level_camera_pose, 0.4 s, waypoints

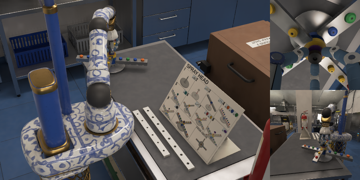R -145 1075 1782, 1 100 3, -22 -3 97, 28, tips 0 -22 146, 19 12 146, -20 11 146. Base. Camera 1206, 0 61 79, 100 0 0
R464769696501600503478497597028t500500500i500500500m500500500 B500500500

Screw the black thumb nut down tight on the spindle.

R464769696498600502411497546029i501500500
